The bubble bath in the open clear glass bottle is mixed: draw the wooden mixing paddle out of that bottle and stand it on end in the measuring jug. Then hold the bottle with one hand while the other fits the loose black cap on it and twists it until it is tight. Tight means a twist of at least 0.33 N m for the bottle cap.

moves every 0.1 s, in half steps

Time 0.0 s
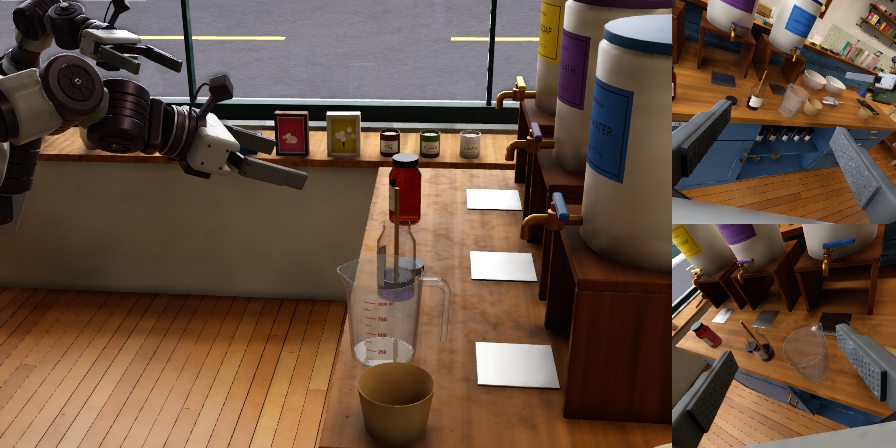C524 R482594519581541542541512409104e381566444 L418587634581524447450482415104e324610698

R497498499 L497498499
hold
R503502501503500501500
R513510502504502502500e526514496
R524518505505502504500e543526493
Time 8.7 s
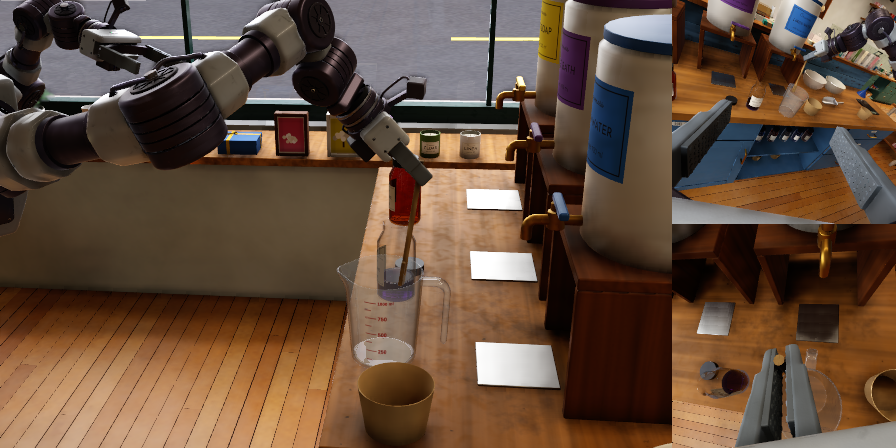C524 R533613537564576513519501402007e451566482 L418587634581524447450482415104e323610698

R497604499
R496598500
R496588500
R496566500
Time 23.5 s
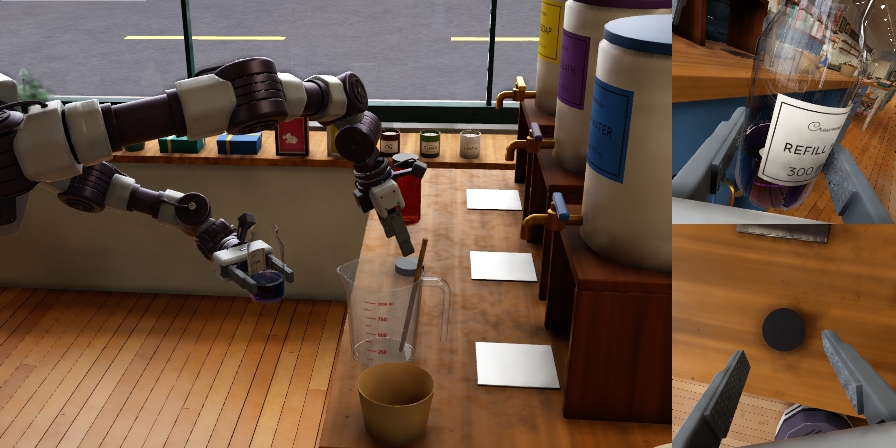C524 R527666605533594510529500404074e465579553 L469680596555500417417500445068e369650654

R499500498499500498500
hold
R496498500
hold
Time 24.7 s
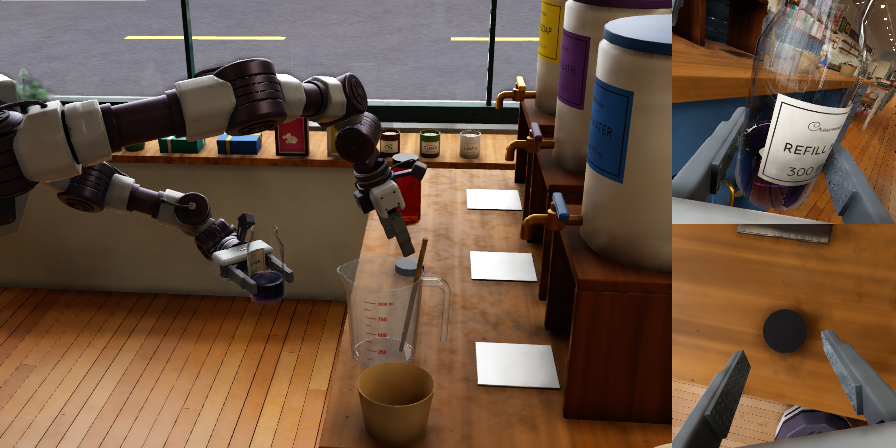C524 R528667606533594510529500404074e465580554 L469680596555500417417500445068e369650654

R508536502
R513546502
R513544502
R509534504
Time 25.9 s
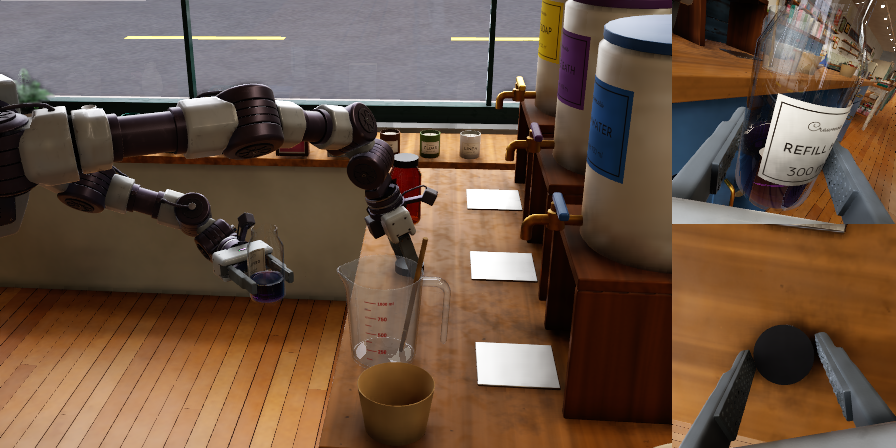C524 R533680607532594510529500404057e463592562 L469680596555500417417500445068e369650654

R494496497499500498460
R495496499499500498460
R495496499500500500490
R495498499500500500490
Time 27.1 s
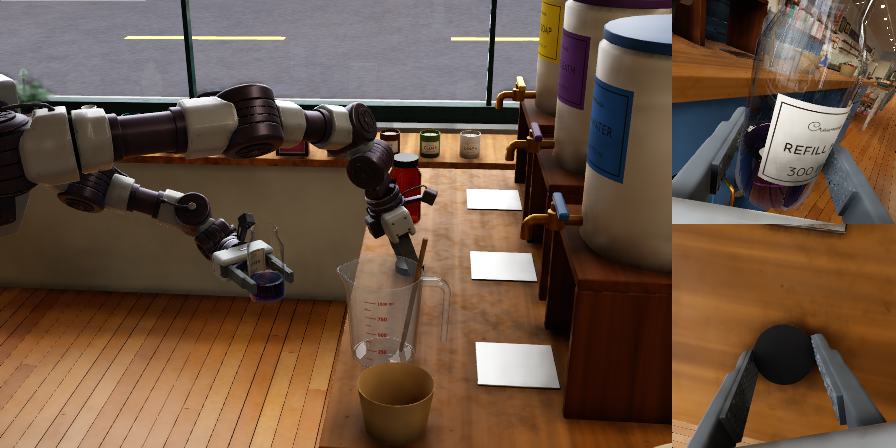C524 R533680607533594510529500404053e463592562 L469680596555500417417500445068e369650654

R492496495
hold
hold
hold
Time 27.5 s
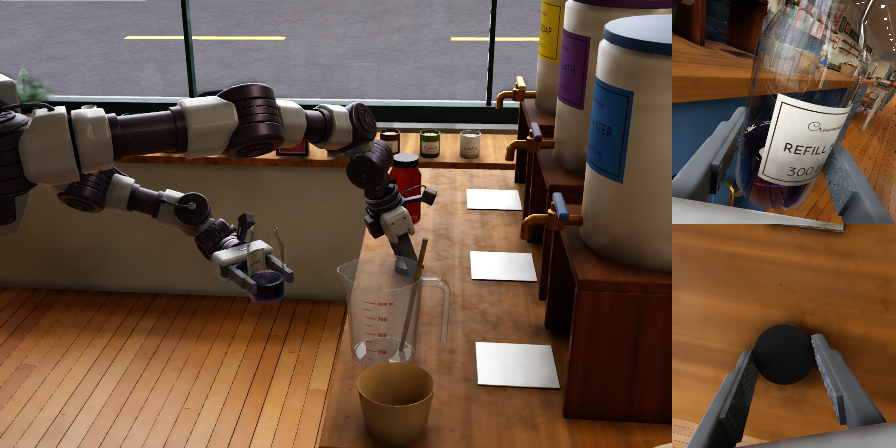C524 R532680606533594510529500404053e463591561 L469680596555500417417500445068e369650654

R492484498
R487468498
R482448497500494500500
R473436497497484499500
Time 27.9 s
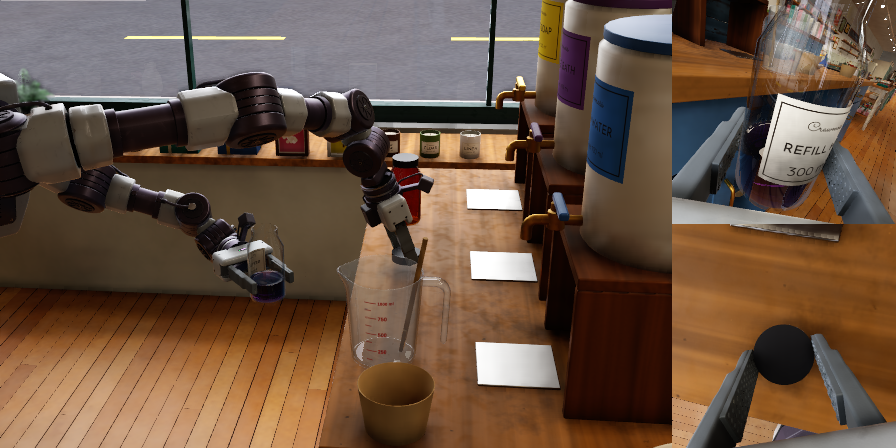C524 R530672606533594511533499405053e464586558 L469680596555500417417500445068e369650654

R462440499496468500500e507458461
R454452501496450500500
R449464500493436500500
R445472502491428501500
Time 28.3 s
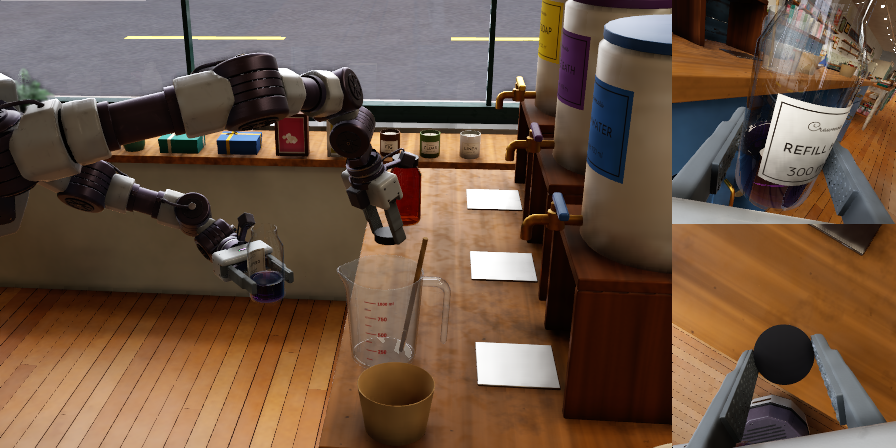C524 R521663606528594518566495425053e466576547 L469680596555500417417500445068e369650653

R441474502491424501500
R443474501493426500500
R442472497493426500500e499482479
R441472498491424501500e497484488
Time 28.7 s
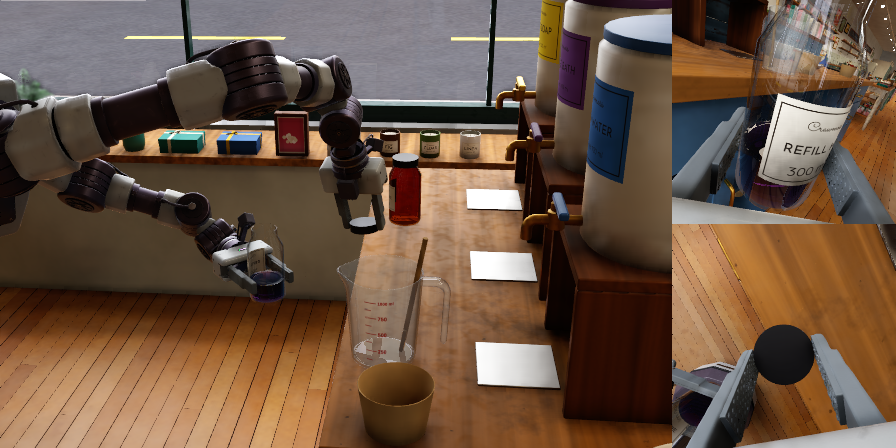C524 R509657607516596525596491473053e466570539 L469680596555500417417500445068e369650653

R441472498491424501500
R442474497491426501500e497488502
R442474497493426500500
R442474497493426500500
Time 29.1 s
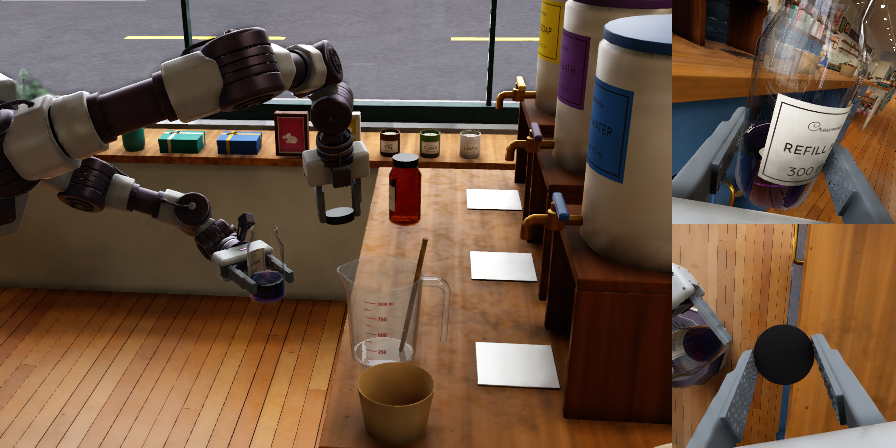C524 R498652606502597524595491528053e465566537 L469680596555500417417500445068e369650654

R442472497490426499500e491480519
R441472495490426499500e490482527
R439476494491428501500
R435482492491428501500
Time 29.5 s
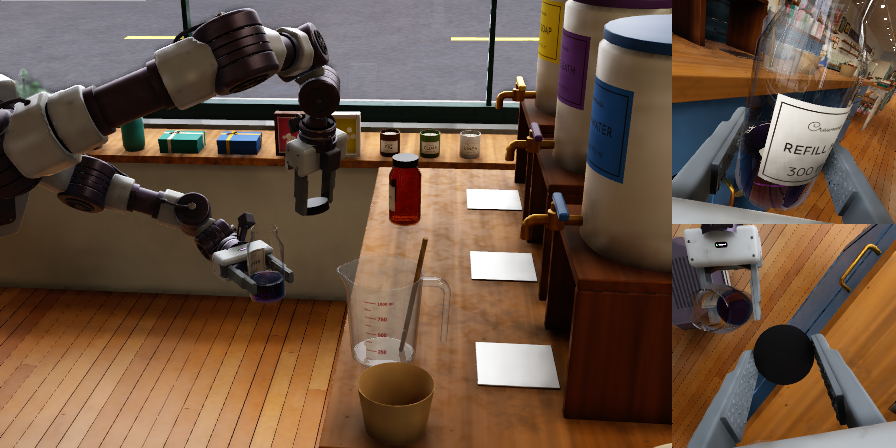C524 R487648605493598517571493570053e463560539 L469680596555500417417500445068e369650654

R425492491492430498500
R415500490492432498500
R412506489493438500500
R418508491494444501500
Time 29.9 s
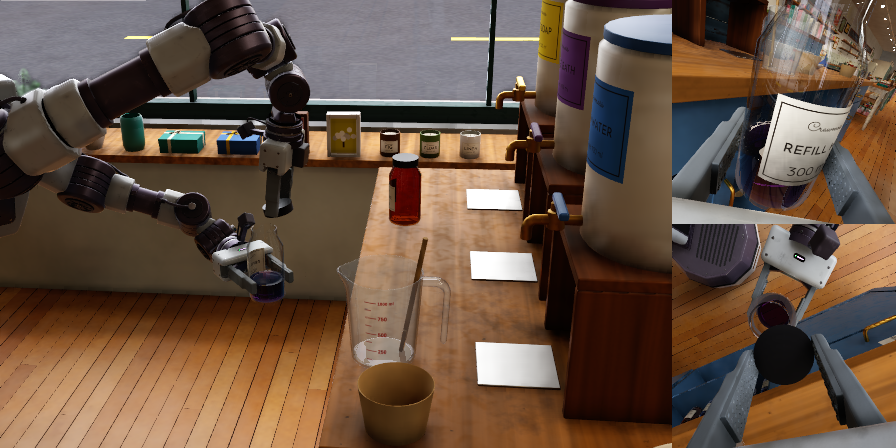C524 R469648603487599505524498597053e460555542 L469680596555500417417500445068e369650654

R436506494494458501500
R457504498496472500500
R477500500498486501500
R490498499500496500500
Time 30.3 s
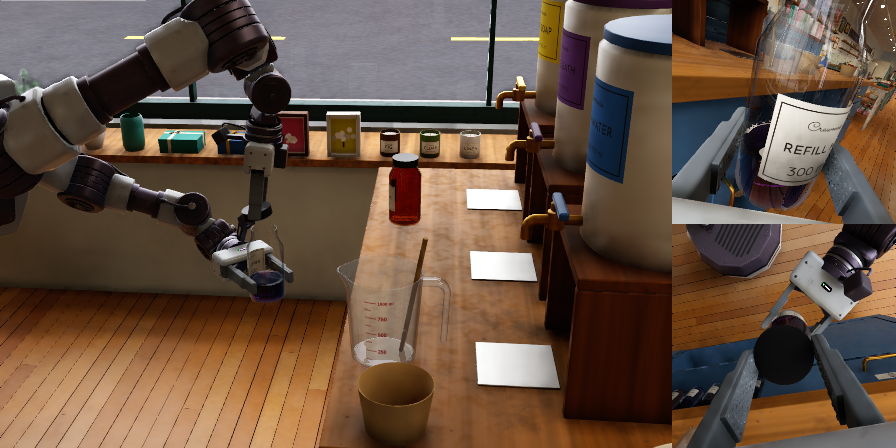C524 R461649602486599501506500600053e459553545 L469680596555500417417500445068e369650653

hold
hold
hold
hold
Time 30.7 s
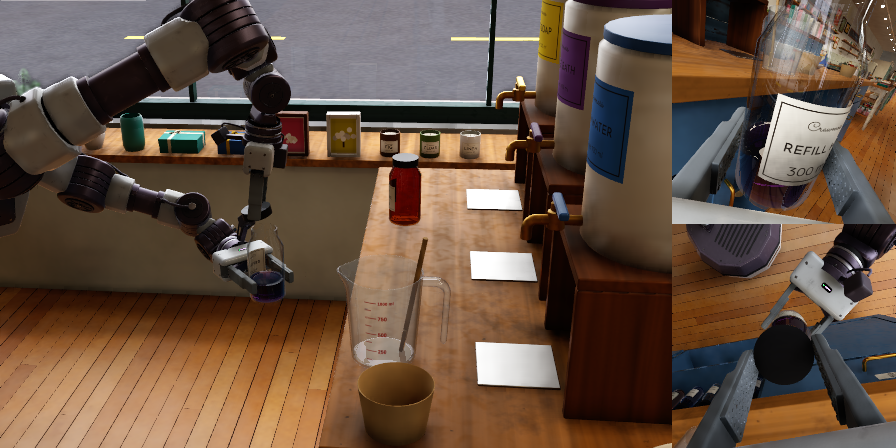C524 R461649602487599501506500600053e459553545 L469680596555500417417500445068e369650654

R498500501
R499500503
hold
hold
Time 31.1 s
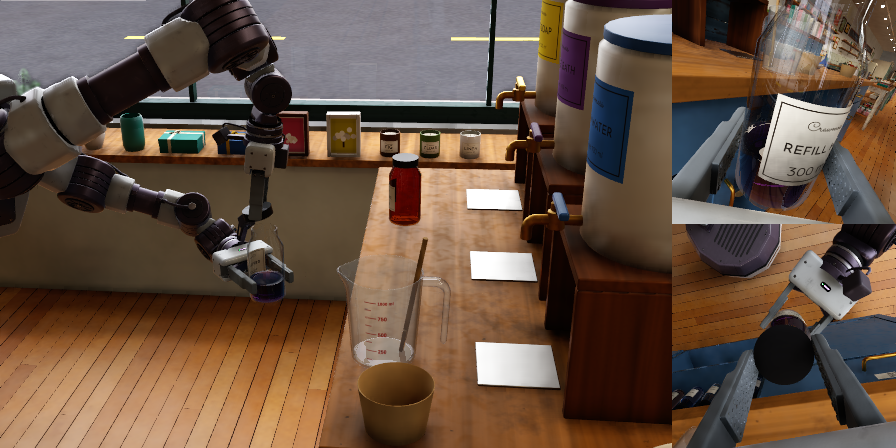C524 R461649602486599501506500600053e459553545 L469680596555500417417500445068e369650654

R497498499
hold
R497506499
R500518500503500501500
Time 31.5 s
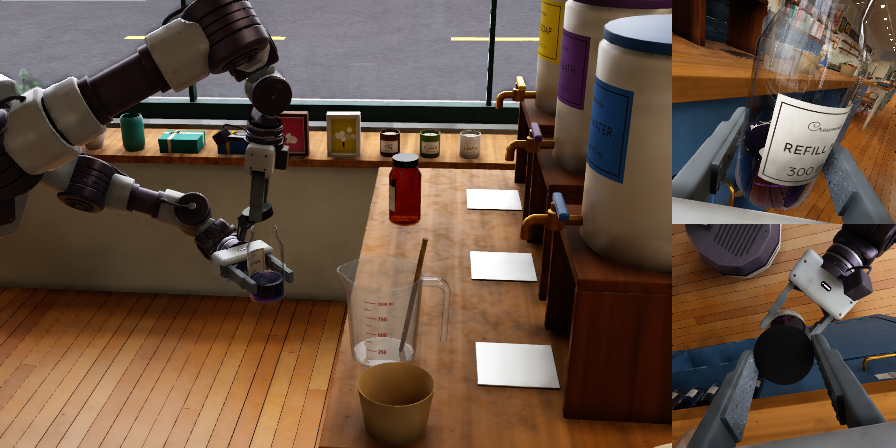C524 R462650602487599501506500600053e459553545 L469680596555500417417500445068e369650654

R502524499
R499520498
R502512499
R506506499
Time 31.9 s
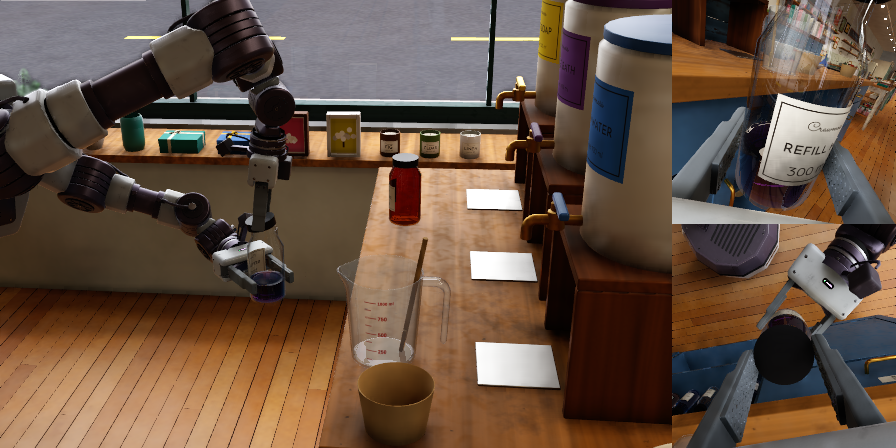C524 R463654602486599502506499600053e460556545 L469680596555500417417500445068e369650654

R509502499
R511500498499500503500
R511500498500500504500
R507500500501500506500
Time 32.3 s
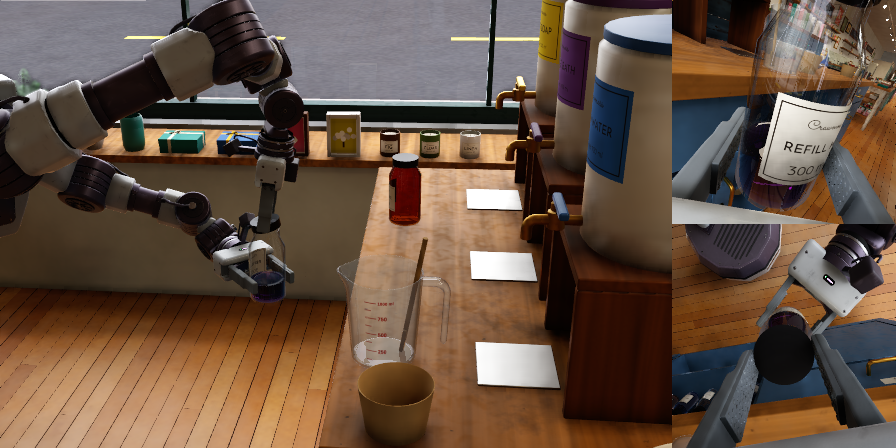C524 R465655602483598502505499600053e461558545 L469680596556501417417498444068e369650653

R503500501501500509500
R501502502501500509500
R501502502502500508500
R501504502501500506500
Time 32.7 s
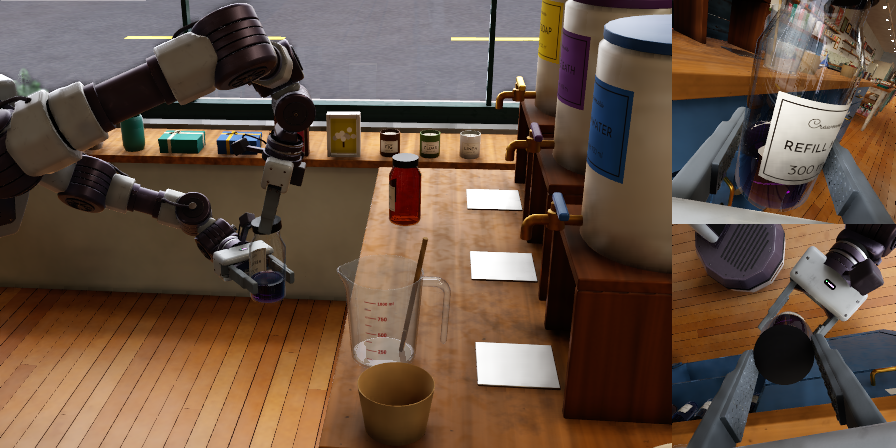C524 R465655602474596502505499600053e462560546 L469680596556501417417498444068e369650653

R498504501500502504500
R498506501500502504500
R497506502502500503500
R497506502502500503500
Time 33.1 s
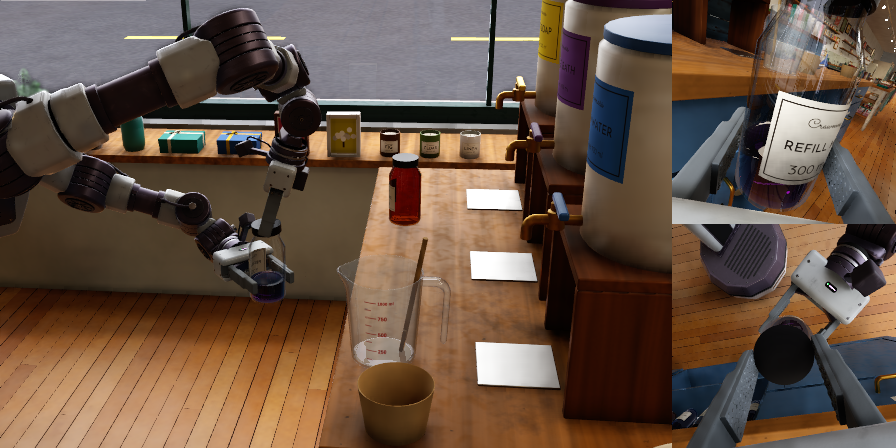C524 R465656602469595502505499600053e462561547 L469680596556500417417499444068e369650653

R494504501500500504500
R492504502500500504500
R492504502502500503500
hold
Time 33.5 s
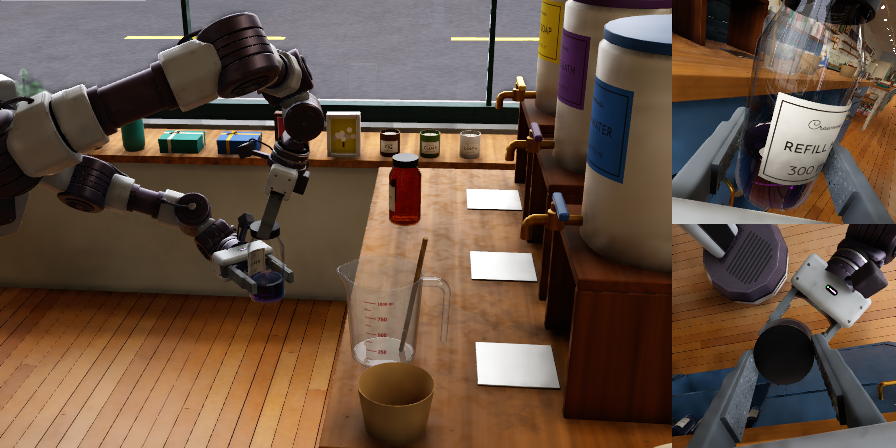C524 R464658602466594503505499600053e463563547 L469680596555500417417499445068e369650653

hold
hold
R497498502500516500500
R497498502500536500500
